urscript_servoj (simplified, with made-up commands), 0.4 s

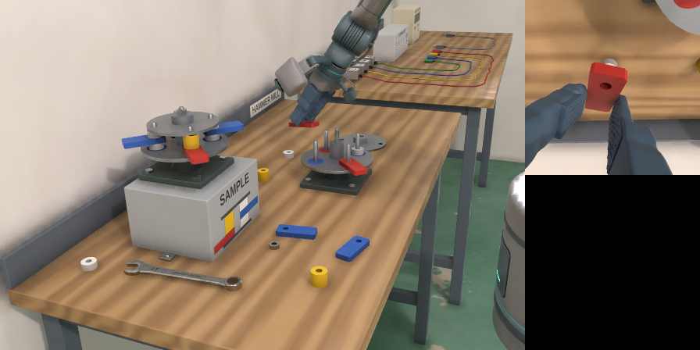R joints 29 39 101 58 17 -63, 658 -282 105, 55 -2 -83, 28 95 16, 28. Torso joints 180. Camera 174 982 530, 39 -84 -39, -91 -40 -4
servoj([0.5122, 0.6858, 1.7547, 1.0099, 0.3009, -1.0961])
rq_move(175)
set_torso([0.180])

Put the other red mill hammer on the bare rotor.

servoj([0.3284, 0.5133, 2.0429, 1.0365, -0.1865, -0.6485])
rq_move(210)
